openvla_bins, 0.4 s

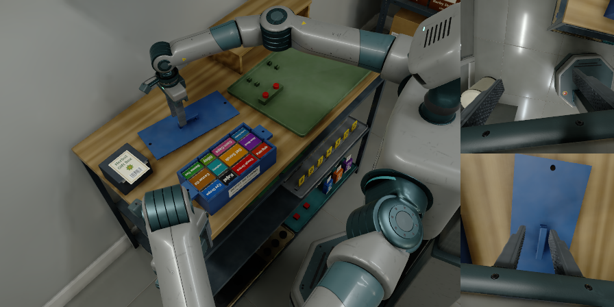R -175 -122 1386, 8 60 79, -56 -63 53, 44. L -78 245 851, 8 61 79, 39 -75 54, 128. Base. Camera 1087, -8 -61 -79

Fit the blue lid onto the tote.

140 131 159 127 127 128 87 128 128 128 128 128 128 255 128 128 128
